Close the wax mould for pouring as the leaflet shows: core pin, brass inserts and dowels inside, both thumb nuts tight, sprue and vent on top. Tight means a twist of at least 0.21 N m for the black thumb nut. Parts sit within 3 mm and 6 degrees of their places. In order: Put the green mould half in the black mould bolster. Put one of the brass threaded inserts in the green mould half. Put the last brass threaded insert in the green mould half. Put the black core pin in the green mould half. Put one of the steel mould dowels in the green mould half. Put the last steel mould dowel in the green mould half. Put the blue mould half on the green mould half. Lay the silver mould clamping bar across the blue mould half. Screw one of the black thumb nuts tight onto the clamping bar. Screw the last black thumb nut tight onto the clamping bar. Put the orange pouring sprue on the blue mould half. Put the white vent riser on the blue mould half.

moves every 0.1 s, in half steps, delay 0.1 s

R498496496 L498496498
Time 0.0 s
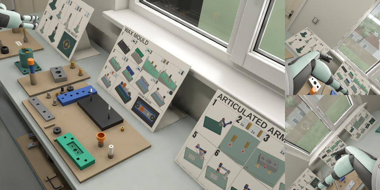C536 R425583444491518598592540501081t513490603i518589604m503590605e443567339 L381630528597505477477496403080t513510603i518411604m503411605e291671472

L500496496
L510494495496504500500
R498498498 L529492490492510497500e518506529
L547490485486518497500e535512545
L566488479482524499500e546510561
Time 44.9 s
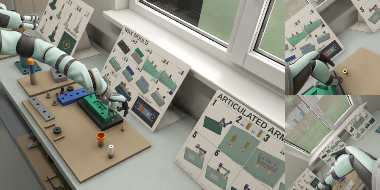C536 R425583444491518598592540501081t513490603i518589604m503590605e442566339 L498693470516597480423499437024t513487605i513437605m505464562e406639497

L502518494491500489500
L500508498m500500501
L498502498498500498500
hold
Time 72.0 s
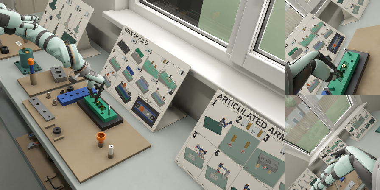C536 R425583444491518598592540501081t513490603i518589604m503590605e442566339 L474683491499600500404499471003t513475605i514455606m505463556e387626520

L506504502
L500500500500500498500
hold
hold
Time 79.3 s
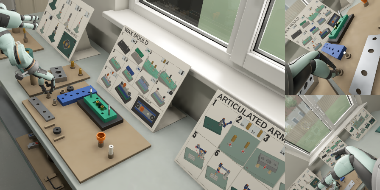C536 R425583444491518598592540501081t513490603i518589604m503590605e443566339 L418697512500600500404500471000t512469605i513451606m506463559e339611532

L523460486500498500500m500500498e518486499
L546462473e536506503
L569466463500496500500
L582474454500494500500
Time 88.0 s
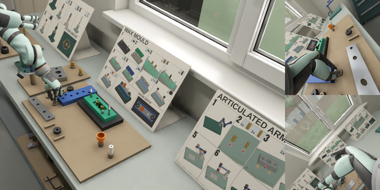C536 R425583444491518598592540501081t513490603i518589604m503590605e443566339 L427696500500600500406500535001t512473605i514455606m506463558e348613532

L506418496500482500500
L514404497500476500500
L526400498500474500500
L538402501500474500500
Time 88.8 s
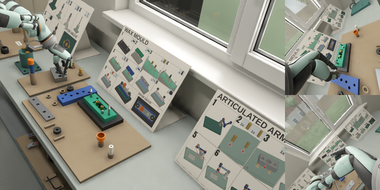C536 R425583444491518598592540501081t513490603i518589604m503590605e443566339 L443661502500600500400500499001t512473605i514455606m506463557e356605531

L592506503500472498500
L586536504502472498500e586538480
L572562503502474498500
L556578500502474498500
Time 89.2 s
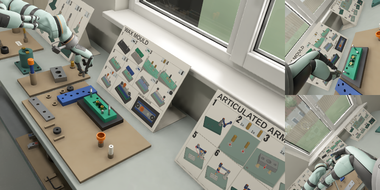C536 R425583444491518598592540501081t513490603i518589604m503590605e442566339 L463665503499600499402499479001t512473605i514455606m506463557e374613527

L538586501502474498500
L522582500502476498500
L508562499502484498500t503493498i500502498m500500499
L502534498502492498500
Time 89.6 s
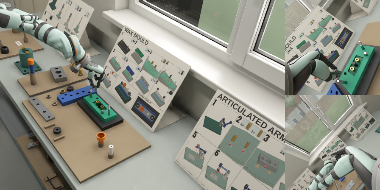C536 R425583444491518598592540501081t513490603i518589604m503590605e442566339 L471681504499600499407499463001t512473605i514455606m506463557e381622523

L498514498
L498502498
hold
hold
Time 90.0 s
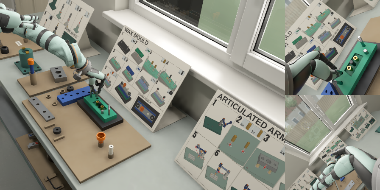C536 R425583444491518598592540501081t513490603i518589604m503590605e442566339 L471686504500600500409500459001t514473605i514455606m506463556e382625522

hold
Lt500493498i500502498
hold
hold
L500502500502500498500
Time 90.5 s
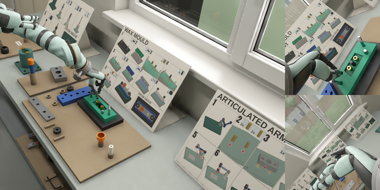C536 R425583444491518598592540501081t513490603i518589604m503590605e442566339 L471686504500600500409500459001t514473605i514455606m506463556e382625522

L502506502
L502506502
L500506500
L498504498500500498500
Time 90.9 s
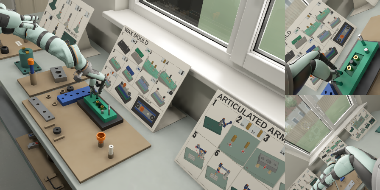C536 R425583444491518598592540501081t513490603i518589604m503590605e442566339 L472687504500600501409501459001t514473605i514455606m506463556e383626522

L498502498
L498500498
L498500498
hold
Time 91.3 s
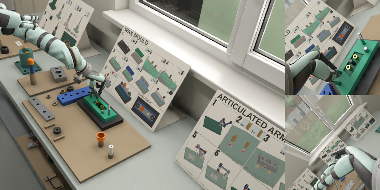C536 R425583444491518598592540501081t513490603i518589604m503590605e442566339 L472689504501600501409501459001t514473605i514455606m506463556e383627522

hold
hold
L498500498
L498504498
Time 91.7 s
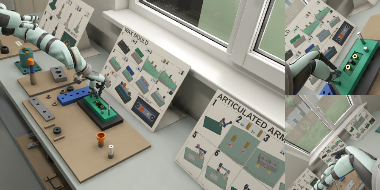C536 R425583444491518598592540501081t513490603i518589604m503590605e442566339 L472690504501600501409501459001t514473605i514455606m506463556e383627522

L498506498
L498506498
Lt499493498i500503498
hold
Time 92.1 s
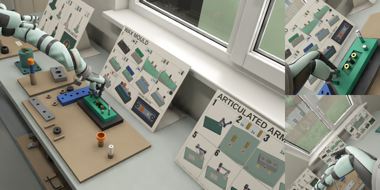C536 R425583444491518598592540501081t513490603i518589604m503590605e442566339 L472691504501600501409501459001t513473605i514455606m506463556e383628522

hold
L498496498t500496499i500501499
L498494498t501500500i500499500
Lt501501500
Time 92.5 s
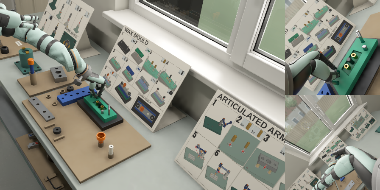C536 R425583444491518598592540501081t513490603i518589604m503590605e442566339 L472691504501600501409501459002t513474605i514455606m506463556e383628522

L498494498t501501500i500498501
L498490498t500502500i499497501
L498482498t500502500i499495501
L498470498500502500500t500507499i498485500m500500502
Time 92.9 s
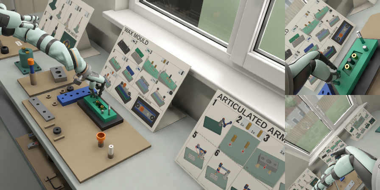C536 R425583444491518598592540501081t513490603i518589604m503590605e442566339 L472690504501600501409501459005t513476605i513454606m506463556e383628522

L498456498500506500500t500504500i499488500m500500504
L496450500500516500500t500501500i500492499m500500505
L492452499500524500500t500498500i500499499m500500502
L484458499500530500500t500496500m499500502
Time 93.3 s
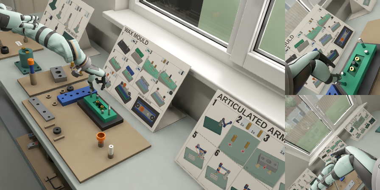C536 R425583444491518598592540501081t513490603i518589604m503590605e442566339 L471680504501600501405502470014t513480605i513443606m506463560e380622524

L478462500500534500500m499500502
L470472502500536502500
L464484505500534502500
L460494505500534500500m500500501
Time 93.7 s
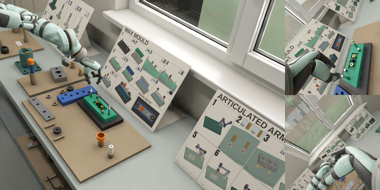C536 R425583444491518598592540501081t513490603i518589604m503590605e442566339 L466675505501600501400501492011t513477605i513444606m505463562e374618527

L458502505500536502500
L460508503500536502500e473490508
L460514503500534500500
L462518503500534500500
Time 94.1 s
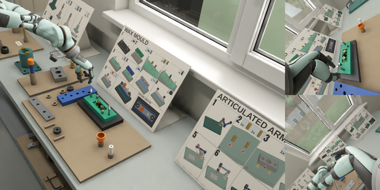C536 R425583444491518598592540501081t513490603i518589604m503590605e442566339 L456677507501600501402501522010t513477605i513444606m505463562e364615530

L464520503498534502500
L464520503500534502500
L466520502500536500500
L466522502500536500500
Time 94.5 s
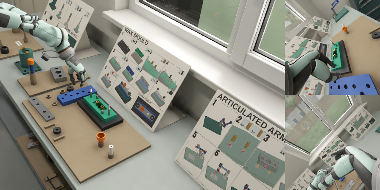C536 R425583444491518598592540501081t513490603i518589604m503590605e443566339 L449682508501600500412501547010t513477605i513444606m505463562e360617531

L468524502500536500500
L470526502500536500500
L470528502500536502500
L474528502500532502500
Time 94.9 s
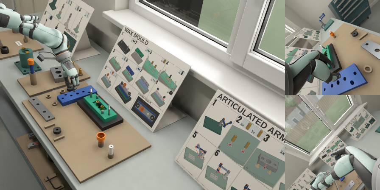C536 R425583444491518598592540501081t513490603i518589604m503590605e443566339 L442689509501600500428501569010t513477605i513444606m505463562e358622531

L480526501502528500500
L488518499502520500500
L494506498500510500500
L496502498
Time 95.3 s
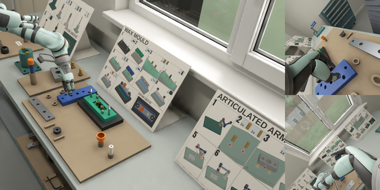C536 R425583444491518598592540501081t513490603i518589604m503590605e443566339 L439693509501600500438500579010t513477605i513444606m505463562e358626530

hold
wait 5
Lt500501500i500499500
Lt499508501i500490501m500500507
Lt499520501i501480501m499488529
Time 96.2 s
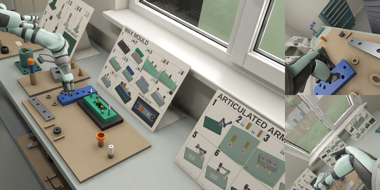C536 R425583444491518598592540501081t513490603i518589604m503590605e443566339 L439694509500600500439500579010t513477605i513444606m505463562e358626530

Lt500529500i503475500m498469540
Lt500527498i503478498m498451534
Li504485497m500462517
Lt500508498i503492498m500476503
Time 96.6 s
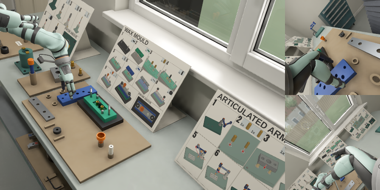C536 R425583444491518598592540501081t513490603i518589604m503590605e443566339 L439694509500600500439500579062t513503605i515419606m503438602e358626530

Lm500488499
hold
L498498498502502500500t500497501i500507501m500504500
L498504498t500496501i500505501m500505500
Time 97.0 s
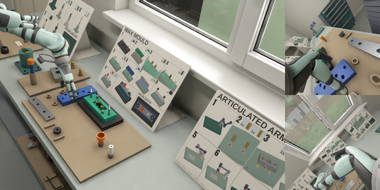C536 R425583444491518598592540501081t513490603i518589604m503590605e443566339 L439694509500600500439500579080t512510603i518411604m503412605e358626530

L498512498t500496501i500505501
L498522500t500495501i500505500m500504500
L498526500t500494500m500505500
L498522498i500504500
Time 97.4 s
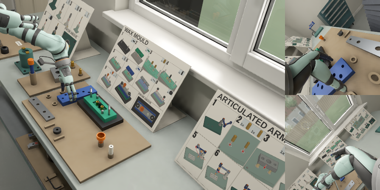C536 R425583444491518598592540501081t513490603i518589604m503590605e443566339 L439698509500600500440500580073t513505605i518419606m503418605e359629530

L498514498t500496500i500504500m500505500
Lt500496500i500504500m500505500
Lt500495500i500504500m500505500
Li500504500m500505500
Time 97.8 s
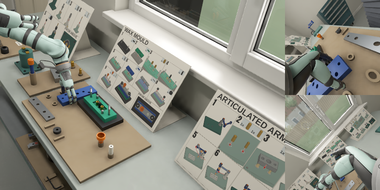C536 R425583444491518598592540501081t513490603i518589604m503590605e443566339 L439701509500600500440500580064t513500605i517424606m503424605e359631529

Lt500496500i500504500m500505500
Lt500496500i500504500m500505500
Lt500495500i500504500m500499500
Lt500501500i500504500
Lt500491500i500505500m500504499
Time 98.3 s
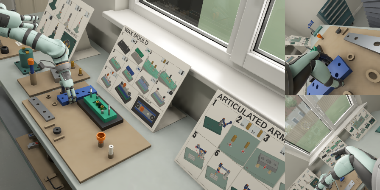C536 R425583444491518598592540501081t513490603i518589604m503590605e443566339 L439701509500600500440500580054t513495605i517429606m503427606e359631529

L498494498t501477497i500514498m500510498
L498488498t503463492i500522496m500514497
L498478496t503463491i499523495
L498468496t503462490i499525495m500515497
L498462498e502476504
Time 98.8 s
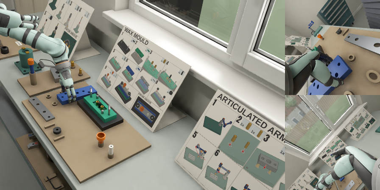C536 R425583444491518598592540501081t513490603i518589604m503590605e443566339 L439698509500600500440500580050t513492605i517430605m503430605e358628530

L500464498
L500474498
L498484498
hold
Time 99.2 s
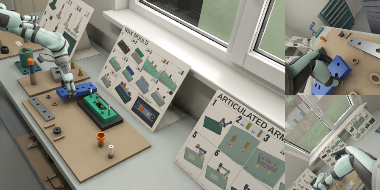C536 R425583444491518598592540501081t513490603i518589604m503590605e443566339 L439693509500600501440500580050t513492605i517430605m503430605e358625530

L500494498500500500500
hold
hold
hold
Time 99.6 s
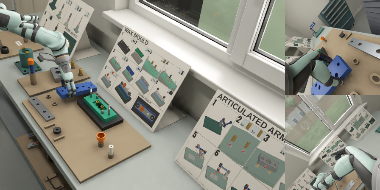C536 R425583444491518598592540501081t513490603i518589604m503590605e443566339 L439692509500600500440500580050t513492605i517430605m503430605e358625530

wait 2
L496492496502496500500
L494486494502492500500
L491474489502482500500
L487466481502472498500
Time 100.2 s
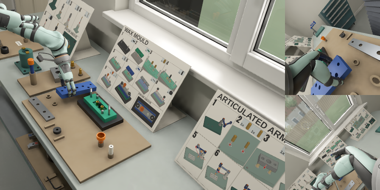C536 R425583444491518598592540501081t513490603i518589604m503590605e443566339 L439691509500600501437499578050t513492605i517430605m503430605e357623531

L490460475502466498500
L492460471502464498500
L498462468504464500500
L502464466504464500500
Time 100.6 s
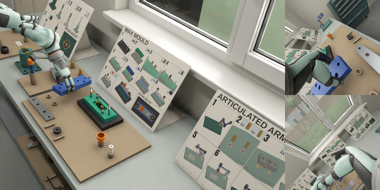C536 R425583444491518598592540501081t513490603i518589604m503590605e443566339 L437684504500600503420498560049t513492605i517430605m503430605e352615532

L509468465502464500500
L513472461502464500500t501462490m501515497
L517476459504464500500
L521480459504462498500
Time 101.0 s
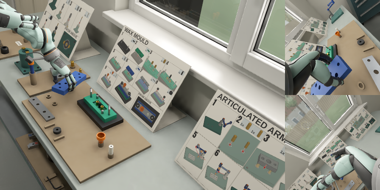C536 R425583444491518598592540501081t513490603i518589604m503590605e443566339 L439678496498600505406496533049t513492605i517430605m503430605e356611531

L523484460504462498500
L525486462502462498500
L527488462502462498500
L529490460504464498500
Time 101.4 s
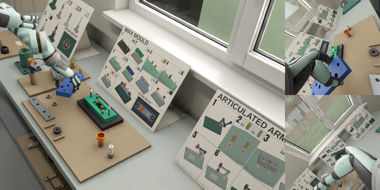C536 R425583444491518598592540501081t513490603i518589604m503590605e443566339 L445675488497600507400497505050t511492605i517430605m503430606e366616530

L529494462504464498500
L529496462504464500500
L531496462504462500500
L531498464504462500500
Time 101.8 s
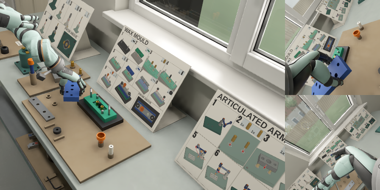C536 R425583444491518598592540501081t513490603i518589604m503590605e442566339 L451675480495600508403497477050t511492605i517430605m503430606e381620524

L531502464504464498500
L531504466504464498500t504463490
L528504468504466500500
L524506472504470500500
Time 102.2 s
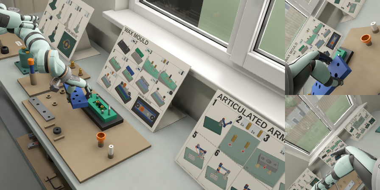C536 R425583444491518598592540501081t513490603i518589604m503590605e442566339 L459676473493599509413499451050t512492605i517430605m503430606e395623514

L515504481504478498500
L507500490502488498500
L502500496
hold
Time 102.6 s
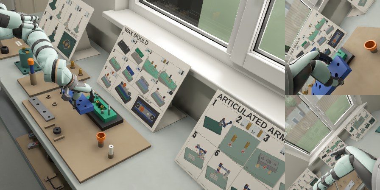C536 R425583444491518598592540501081t513490603i518589604m503590605e442566339 L462677470492599510421500439050t513492605i517430605m503430606e400623510

hold
hold
L498496498500498502500
hold
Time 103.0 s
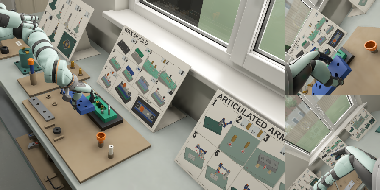C536 R425583444491518598592540501081t513490603i518589604m503590605e442566339 L462678470492599509421499439050t513492605i517430605m503430606e400623509

L498496498502500500500
hold
hold
L504490502
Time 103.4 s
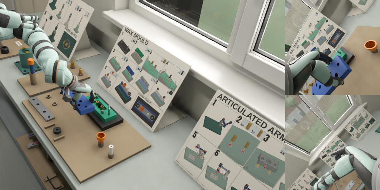C536 R425583444491518598592540501081t513490603i518589604m503590605e442566339 L462678470492599510421500439050t513492605i517430605m503430606e401623509

L515484509
L540478525
L561476539502498500500
L573486545
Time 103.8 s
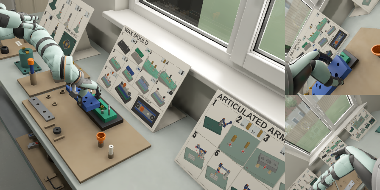C536 R425583444491518598592540501081t513490603i518589604m503590605e442566339 L471674475491599510421499438050t513492605i517430605m503430606e402622508

L571500545502500500500
L548506532502500500500
L523506516
L508502505502500498500
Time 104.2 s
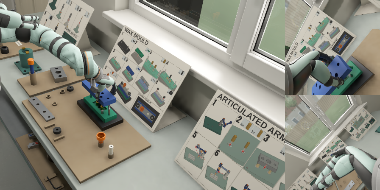C536 R425583444491518598592540501081t513490603i518589604m503590605e442566339 L482676483490599511422499438050t513492605i517430605m503430606e405624504

hold
hold
L498496500
hold
hold
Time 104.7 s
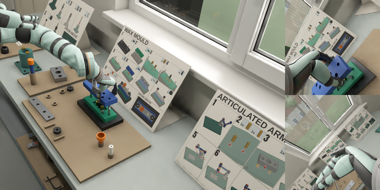C536 R425583444491518598592540501081t513490603i518589604m503590605e442566339 L482676483491599511422500438050t513492605i517430605m503430606e405624504

hold
hold
L498504498
L498512500500498500500
L498512500
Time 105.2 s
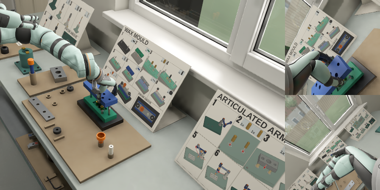C536 R425583444491518598592540501081t513490603i518589604m503590605e442566339 L482677483491599511422500438050t513492605i517430605m503430606e405625504

L498506498
L498502498
L496502500
L496502500
